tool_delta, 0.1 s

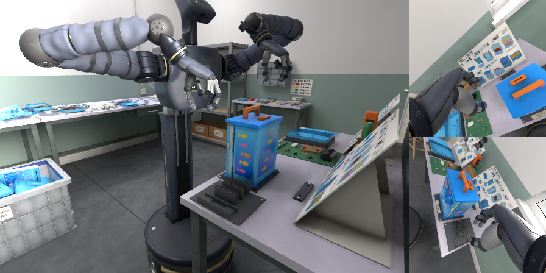R -10 93 601, 0 100 -1, 100 0 5, 30, tips 15 24 124, 24 69 126, 6 69 125, -10 40 66, -21 39 60. L 255 21 797, 0 100 0, -75 0 66, 40, tips 15 -19 125, 23 -74 125, 6 -75 125, -10 -40 66, -22 -39 60. Base. Camera 381, 0 30 96, 100 1 0

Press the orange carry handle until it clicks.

done
